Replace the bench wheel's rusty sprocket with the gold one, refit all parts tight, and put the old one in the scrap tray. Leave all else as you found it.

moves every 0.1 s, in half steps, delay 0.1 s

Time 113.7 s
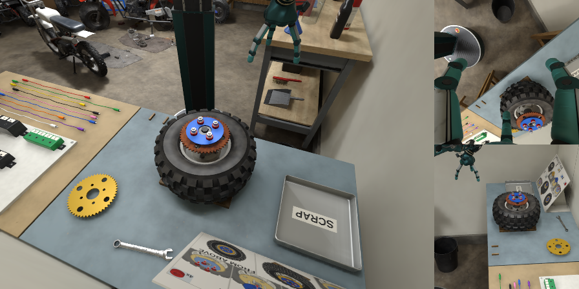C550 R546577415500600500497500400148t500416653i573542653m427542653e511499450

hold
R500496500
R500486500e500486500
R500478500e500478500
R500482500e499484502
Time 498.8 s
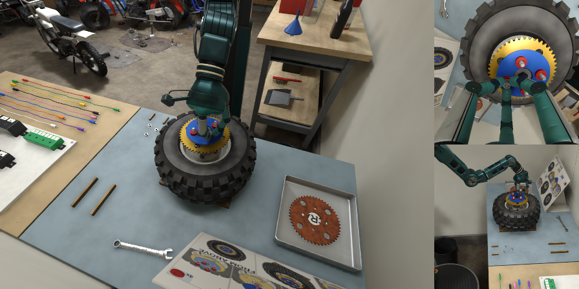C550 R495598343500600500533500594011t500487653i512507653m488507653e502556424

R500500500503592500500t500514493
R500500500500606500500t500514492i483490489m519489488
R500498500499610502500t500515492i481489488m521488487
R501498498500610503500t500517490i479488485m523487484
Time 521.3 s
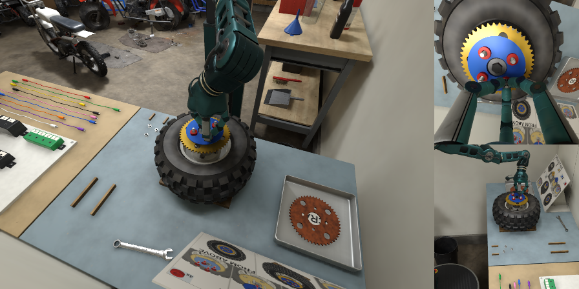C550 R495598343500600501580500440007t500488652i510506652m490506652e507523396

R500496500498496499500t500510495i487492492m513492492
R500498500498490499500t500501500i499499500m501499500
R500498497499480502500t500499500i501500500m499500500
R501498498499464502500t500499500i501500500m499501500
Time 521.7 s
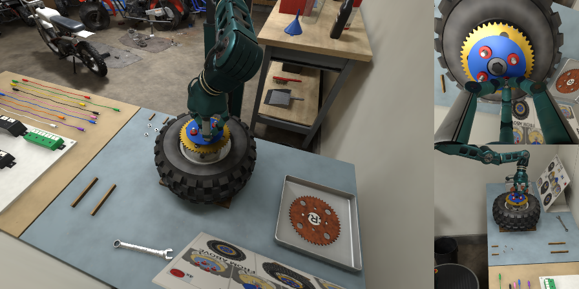C550 R495598343501600500582499443009t500487652i511506652m489506652e507526398

R501500498500434500500t500499499i501500499m498501499
R500502500500408500500t500498499i501501499m497501500
R500502503500396500500t500495499i505503499m496503500
R500500503500394500500t500495500i505503500m496502501
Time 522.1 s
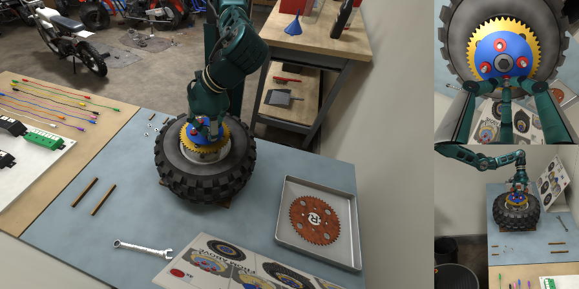C550 R495598343501600500599499486014t500484652i513508653m487507652e508539406

R499500502500394500500t500497500
R499500502500394500500i501501500m498501500
R499500502498392499500
R497500500498398499500
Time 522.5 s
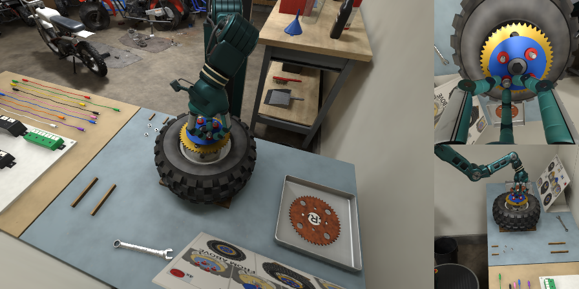C550 R496598343500600501578499563023t500480652i518510652m484509652e506552418

R499500502497422500500
R500500500497450500500
R500502500500472500500t500500501
R500502500501486498500
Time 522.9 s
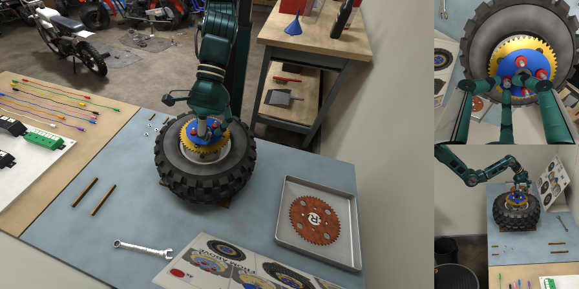C550 R495598343500600499529501596023t500480652i517510652m483510652e502556424

hold
hold
hold
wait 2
R499502502
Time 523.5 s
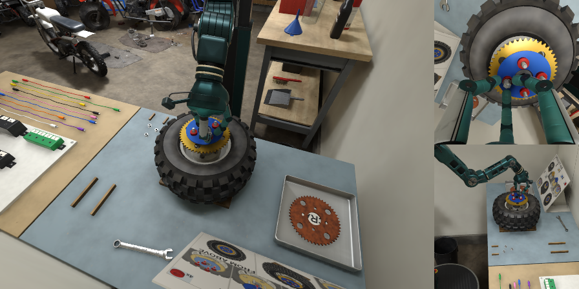C550 R495598343501600500523500597024t500480653i517510652m483510652e502556424

hold
hold
hold
R500500500500502500500t500506500i496498501m503498501
R500500500500504500500
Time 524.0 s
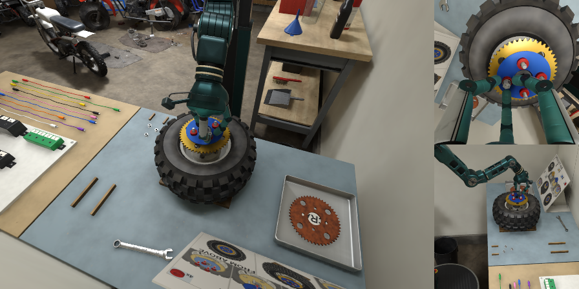C550 R495598343501600500523500597023t500480653i517510652m483510652e502556424

R500498500499504502500t500506499i496498500m504498500
R500498500500504500500t500506500i495497500m505497500
R500500500500504500500t500505500i495497500m505497500
R500500500500506500500t500500499i495497500m505497500
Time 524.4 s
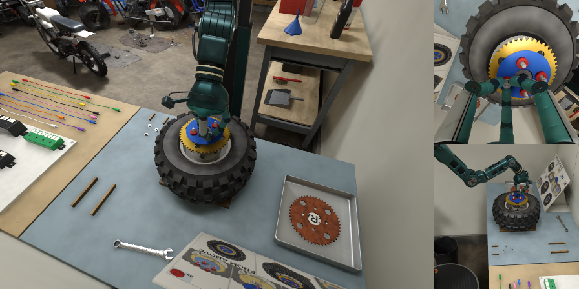C550 R495598343501600500526500597012t500487653i513507653m487507653e502556424

R502502501502512501500t500505497i494496496m507496496
R502502501502526501500t500513493i485491490m516491490
R500502500500558500500t500516492i483490488m518490488
R500500500500592500500m516490489
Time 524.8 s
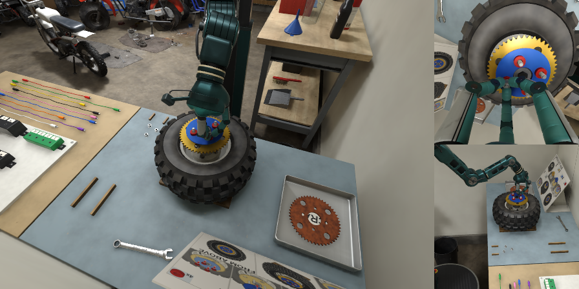C550 R495598343500600500542500591008t500488652i511506652m489506653e503556424

R502498501500606500500t500516492i482489488m519489487
R502500501500610500500t500518490i480488486m521488485
R501500498502610501500t500519489i478487484m523487483
R501498498502608501500
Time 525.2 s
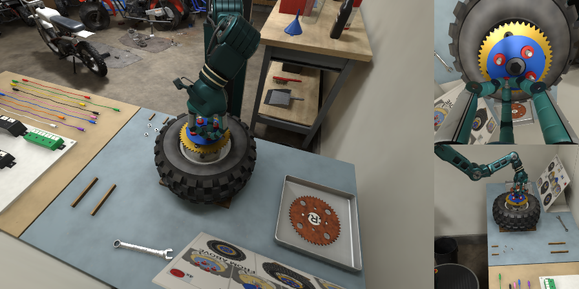C550 R495598343501600500594499533007t500489652i510506652m489506652e507550416

R501498498500606500500
R501498498500602500500
R500498500502580501500
R500498500501552498500
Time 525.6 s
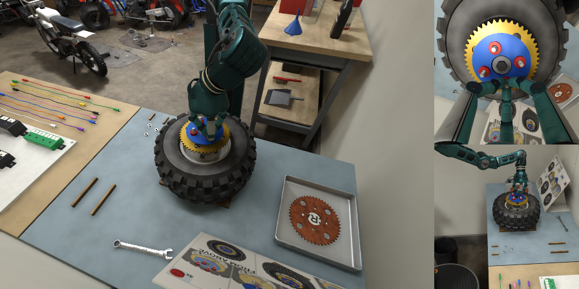C550 R495598343500600500590500457007t500489652i510506652m490506652e508535403

R500498500501530498500t500517491i480488486m520488486
R500498500500516500500t500514493i484490490m515490490
Ri484490490m515490490
Ri484490490m516490490
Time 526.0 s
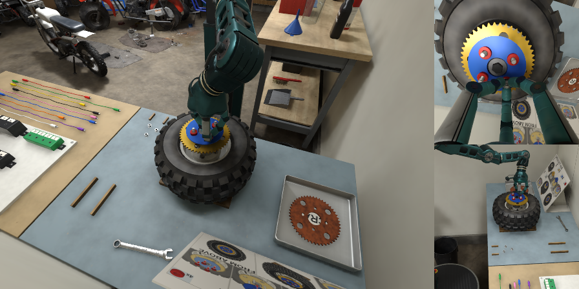C550 R495598343500600500580500440008t500488652i511506652m489506652e507524397

Ri484490490
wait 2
Ri484490489m516490489
R501498498
hold
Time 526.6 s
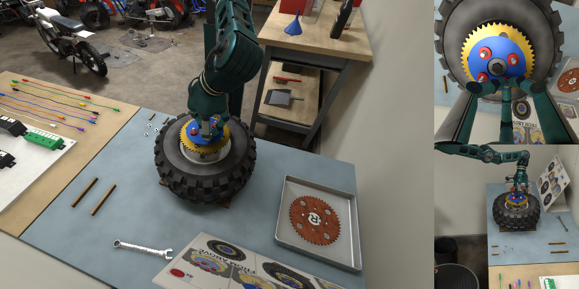C550 R495598343500600500580500440008t500488652i511506652m489506652e507524396

Ri485490490m516490490
Ri485490490m515490490
Ri485490490m515489490
Rt500515492i483489489m516489489
Rt500508496i490494494m509494494
R500498497500496500500t500501500i499499500m501499500
R500498497500486500500t500499500i501500500m499500500
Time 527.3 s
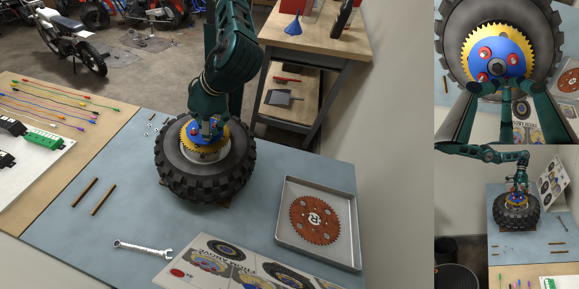C550 R495598343500600500580500440008t500488652i511506652m489506652e507524396

R501498498500474500500t500499500i501501500m499501500
R501500498498454499500t500499499i501501499m498501500
R500502500498426499500t500498499i502501499m497502500
R500502503500406500500t500494499i505503499m495503500
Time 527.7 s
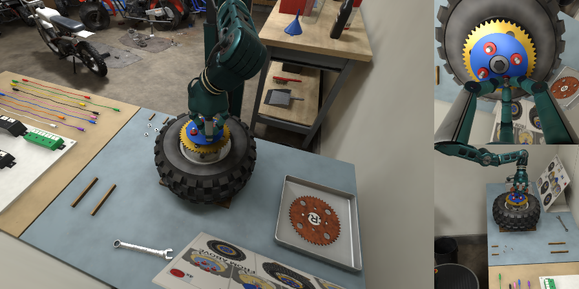C550 R495598343500600500591500458013t500485653i513508653m488507652e508532401

R500502503502396501500t500494499i505503500
R500500503500394500500t500497500i503502500
R499500502500394500500
R499500502499394502500
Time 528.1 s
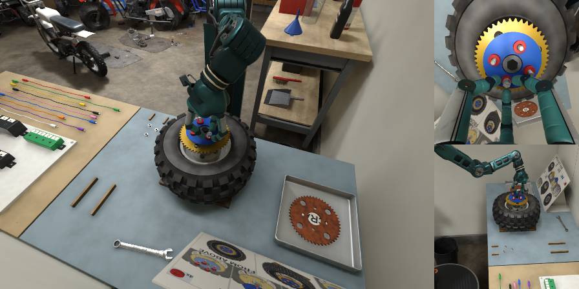C550 R496598343501600501595499533024t500479652i518510652m483510652e508547414

R499502502498394499500
R497502500498404499500
R498500499497430500500
R500500500500458500500
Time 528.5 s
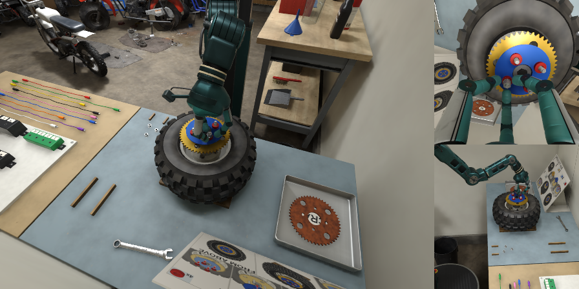C550 R495598343500600500544500590024t500480652i518510652m483510652e503555423

R499500502500478500500
R500500500500488500500
hold
hold
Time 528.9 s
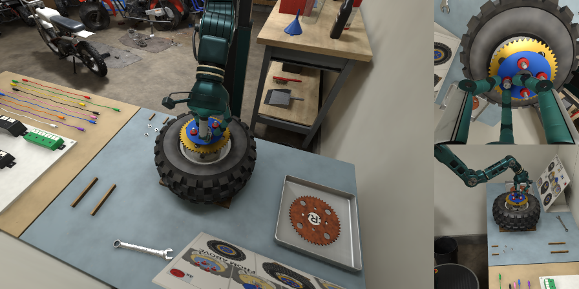C550 R495598343500600500523500597024t500480652i518510652m483510652e502556424

hold
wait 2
R500502503
hold
hold
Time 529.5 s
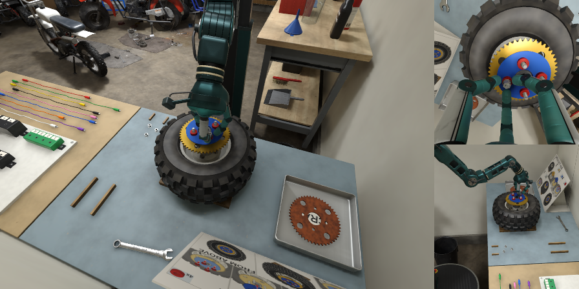C550 R495598343500600500523500597024t500480652i518510652m483510652e502556424

hold
R498500499500502500500t500504500i497498500m504498500
R498500499500504500500t500505500i496498500
R500498500500504500500t500505500i496498500m504497500
R500498500500504500500t500505500i496498500m505497500
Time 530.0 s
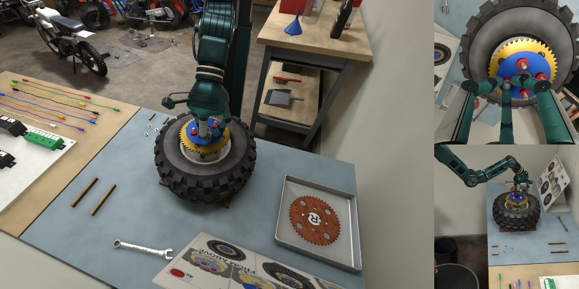C550 R495598343500600500525500597017t500484652i515509652m486508653e502556424

R500500500500504500500t500505500i496498500m505497500
R500500500500506500500t500505500i496498500m501500499
R500500500500512500500t500501500i499500500m503498499
R500502500500526500500t500510495i489493493m514492492
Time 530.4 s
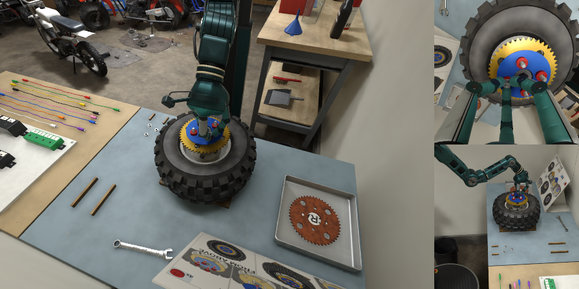C550 R495598343500600500529500596012t500487654i512507653m487507653e502556424

R502502501501560498500t500517490i480488486m523487485
R500500500501592498500t500518489i479488485m523486484
R500500500502606501500t500518489i479488486m523487484
R502498501502608501500t500520488i476486483m526485481
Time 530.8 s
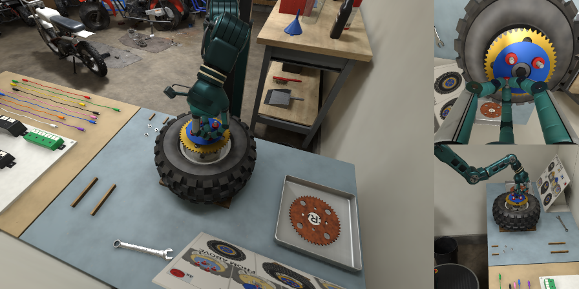C550 R495598343501600500573499569007t500489652i511506651m489506652e505554421

R502498501502610501500t500522486i474485480m528484478
R501498498502610501500t500523485i473484479m529483477
R501498498502606501500
R501498498500598500500
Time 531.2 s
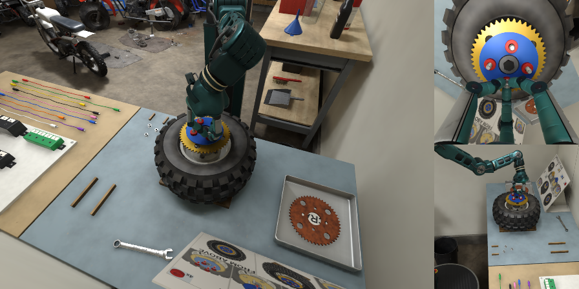C550 R495598343501600500600499492007t500489652i511506651m490506652e508543409

R501498498500578500500
R501498498502554501500
R501498498500532500500
R500498500500516500500
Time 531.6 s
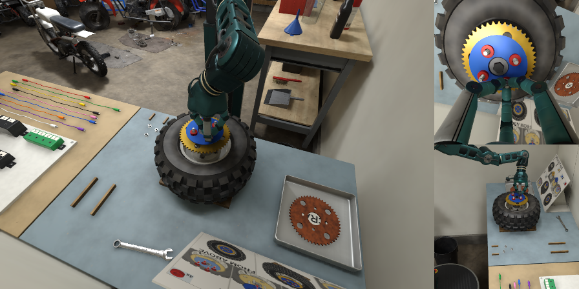C550 R495598343500600500583500444007t500489652i511506651m490506652e507527398

R500498500500508500500
Rt500519489i478487484m525486482
Rt500517490i479488486m523487484
Rt500519488i477487483m525485481
Rt500516491i481489487m521488486
hold
R501498498
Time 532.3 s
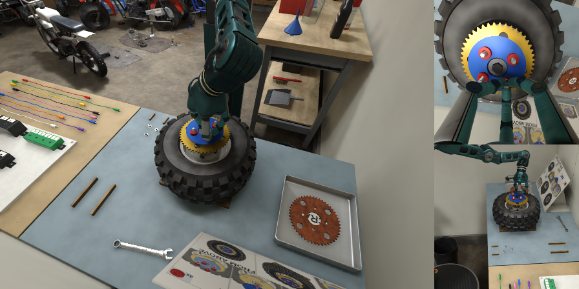C550 R495598343500600500580500439007t500489652i511506651m489506652e507524396

R501496498
Rt500518490i479488486m523487485
hold
hold
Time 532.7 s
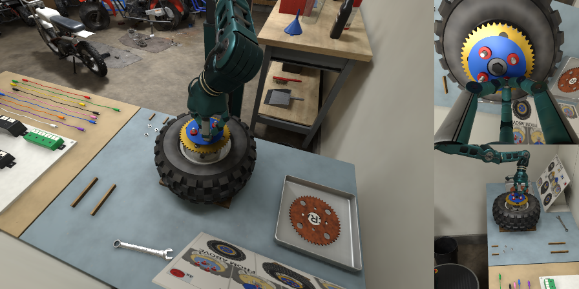C550 R495598343500600500580500439007t500489652i511506651m490506652e507523396

R501498498500496500500t500511494i487492492m514492491
R501498498500490500500t500502499i498499499m502499499
R501498498498478499500t500499500i501500500m499500500
R501498498498464499500t500499500m499501500
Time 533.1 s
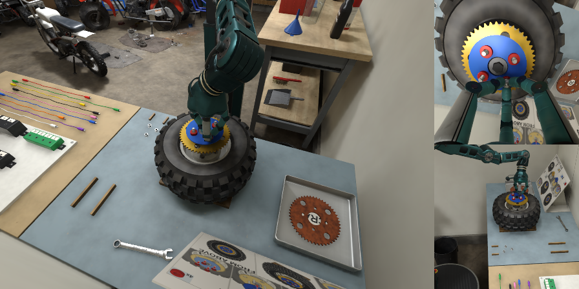C550 R495598343500600500583500444010t500487653i512507652m489506653e507524397

R500500500500438500500t500499499i501501499m498501499
R500502500500412500500t500499499i502501499m497502499
R502502501500398500500t500495499i505503500m494503500
R500500503500394500500t500494499i506503500
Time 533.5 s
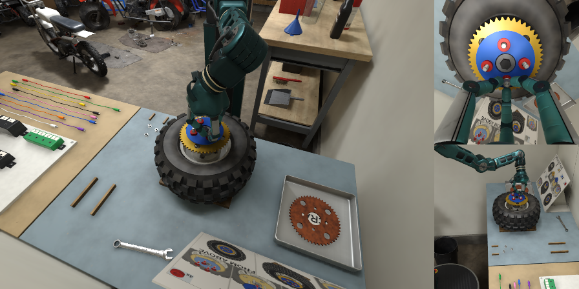C550 R495598343501600500600499494015t500484652i514508652m487508652e508539406

R499500502499394502500t500495500i504502501
R499502502499394502500t500499500i500500501
R499502502500394500500
R497500500500396500500t500501501
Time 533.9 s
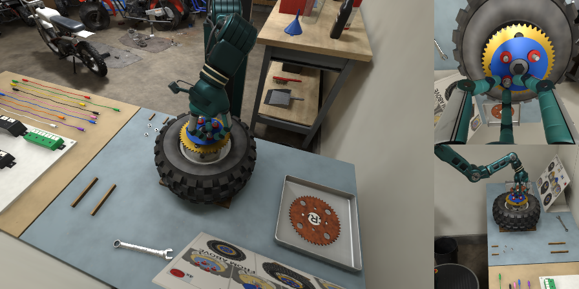C550 R496598343500600501573500569024t500479652i518511653m483510652e506552418

R497500500498418499500
R499500502498448499500
R500500500500470500500
R500500500500486500500
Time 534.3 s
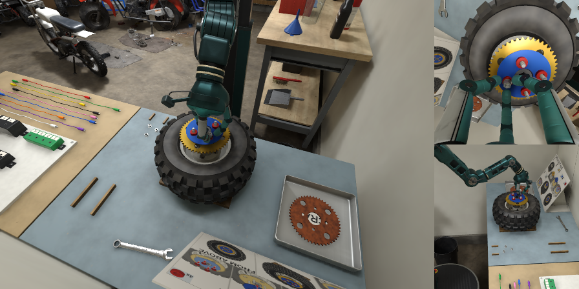C550 R495598343500600500527500596023t500480653i517510653m483510652e502556424

hold
R499502502500498500500
hold
R500500500
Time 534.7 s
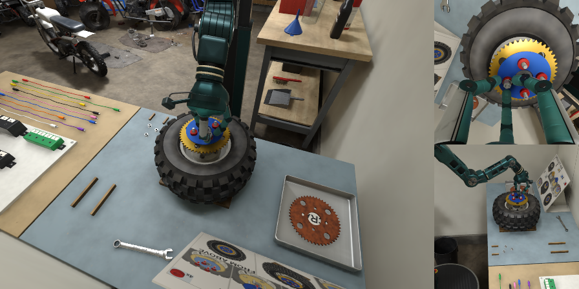C550 R495598343500600500522500597023t500480653i517510653m483510652e502556424

Rt500503500i497499500m502499500
R502500501501502498500t500506500i495497500m504497500
R502500501501504498500t500506500
R500500500500506500500t500506500i495497500m505497500
Rt500506500i495497500m505497500
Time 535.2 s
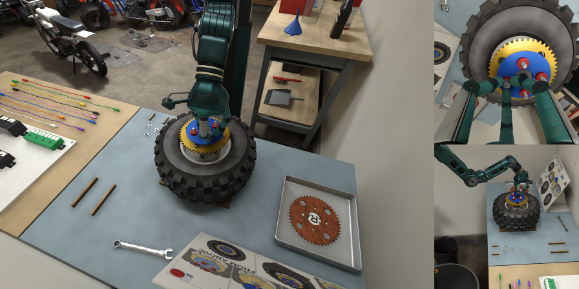C550 R495598343500600500524500597015t500485653i513508653m486508653e502556424

R500500500500504500500t500501499i499499499m505497500
R500500500500506500500t500509495i488493493m510494494
R500502500500512500500t500518489i478487484m521488485
R500500500500522500500t500520488i475486482m523487482
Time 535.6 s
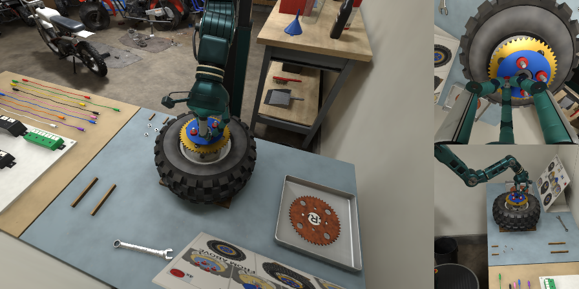C550 R495598343500600500528500596010t500488653i512507653m488507653e502556424

R500498500500554500500t500517490i478487485m520488485
R500498500500590500500m520489486
R500498500500606500500i479488486
R502498501502610501500t500519489i476486483m523487484
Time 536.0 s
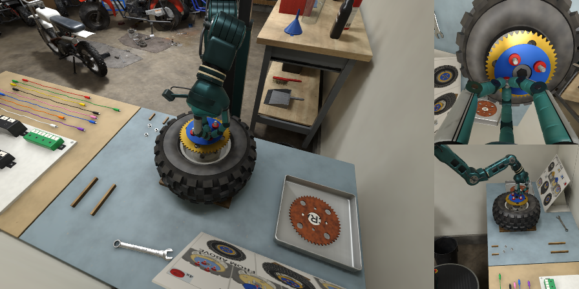C550 R495598343501600500564499577007t500489652i511506652m489506652e505554421

R503498500502610501500t500521487i474485480m525485481
R501498498502608501500t500523485i471483477m528484478
R501498498502606501500
R501498498500602500500m527484478
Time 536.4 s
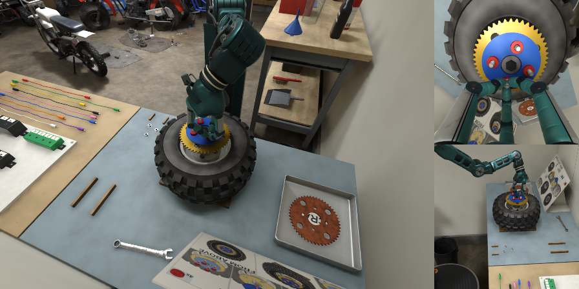C550 R495598343501600500600499505007t500489652i511506652m490506652e508543410

R501498498500582500500
R501498498502556501500
R501498498501534498500
R501498498500520497500
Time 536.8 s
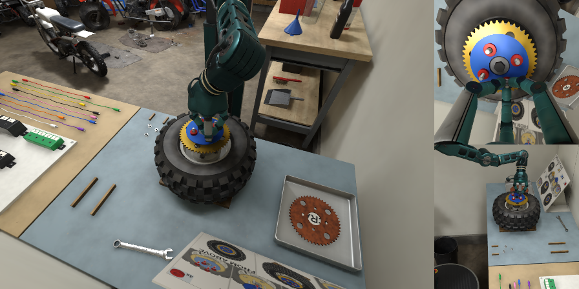C550 R495598343499600500585501447007t500489652i511506652m490506652e507528398

hold
hold
R501498498500498500500t500521487i473484480m525486481
R501498498500492500500t500510495i487492493m512493493
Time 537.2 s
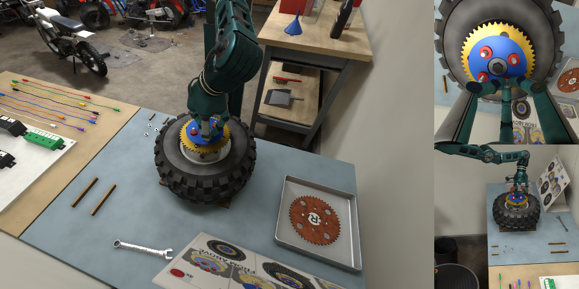C550 R495598343500600500580500440007t500489652i511506652m489506652e507524396

R501498498501480498500t500499500i499500500m500500501
R501498498500466497500t500499500i501500500m499500500
R501500498498438499500t500499499i501501499m499501499
R501500498500412500500t500499499i501501499m498501499
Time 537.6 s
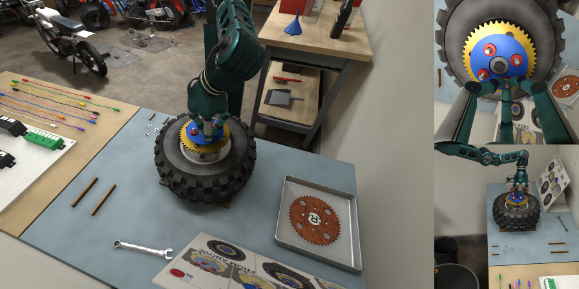C550 R495598343501600500588500453011t500487653i513507653m488507653e507530400

R502500501500398500500t500497499i503502499m496502500
R500502503500394500500t500494500i505503500m495503501
R500502503499394502500t500494501
R499500502497394500500t500497500i502501500
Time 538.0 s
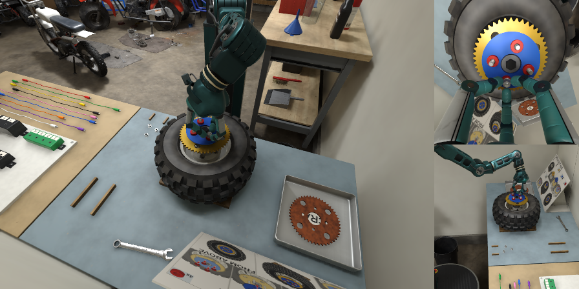C550 R495598343501600501597499525018t500483652i516509652m485509652e508546412

R499500502498394499500
R499502502500398500500
R499502502500420500500
R497500500498446499500t500500501
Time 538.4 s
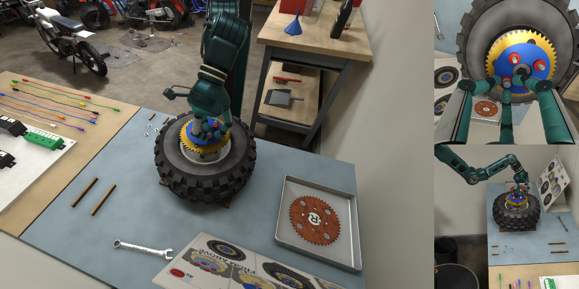C550 R496598343500600500549500587024t500480652i518510652m483510652e504555422

R498500499498470499500
R500502500500486500500
R502500501500494500500
hold
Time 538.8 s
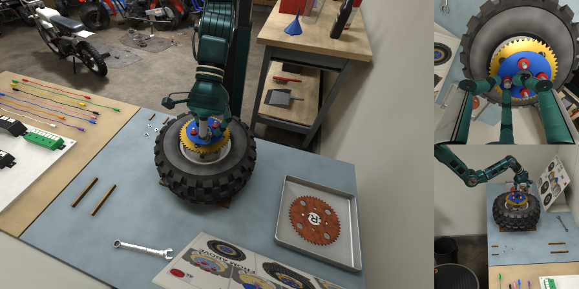C550 R495598343500600500524500597024t500480653i518510652m483510652e502556424

R499500502
hold
hold
hold
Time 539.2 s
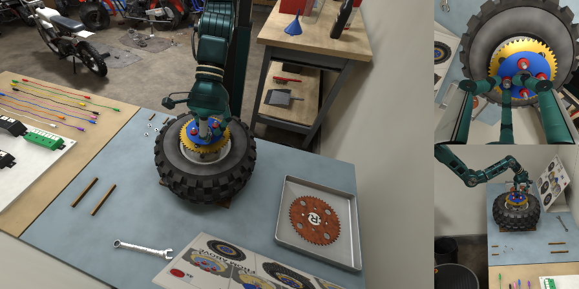C550 R495598343500600500523500597024t500480653i518510652m483510652e502556424

hold
R500502500
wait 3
R500500500500502500500t500506500i496498500m504498500
R500500500500504500500
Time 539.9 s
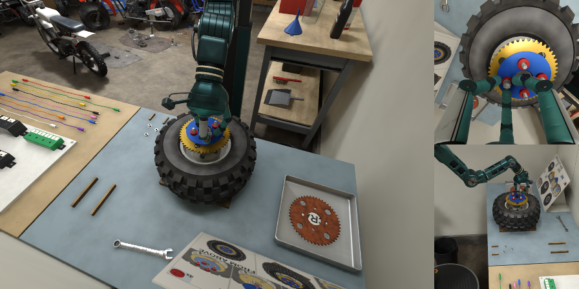C550 R495598343500600500523500597024t500480653i518510652m483510652e502556424

R502500501500504500500t500506500i496498500m504497500
R500500500500504500500t500506500i496498500m504497500
R499500502500504500500t500501500i496498500m505497500
R499500502502506501500i496497500m501500500
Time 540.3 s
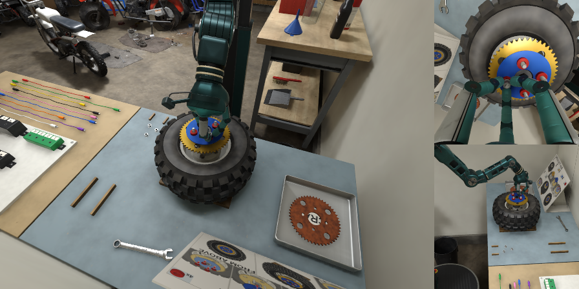C550 R495598343500600500526500597013t500486653i514508653m487508653e502556424

R500500500502512501500t500511495i489494494m512493493
R500500500500526500500t500521489i480488486m522487484
R500500500500560500500t500521488i479488484m524486483
R502500501500592500500t500518490i480489486m522487485
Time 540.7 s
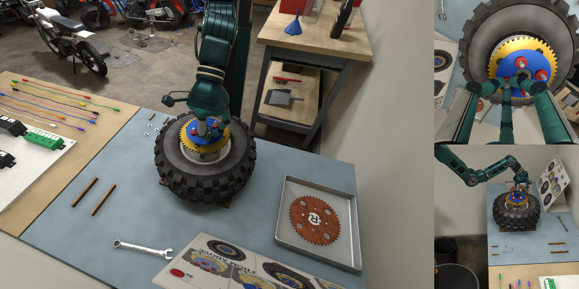C550 R495598343500600500537500593009t500488653i511507652m488507653e503556424

R502498501500606500500t500519489i478487484m525485482
R502498501502610501500t500521488i476486482m527484480
R503498500502610501500t500523486i474485479m529483477
R502498501502608501500t500523485
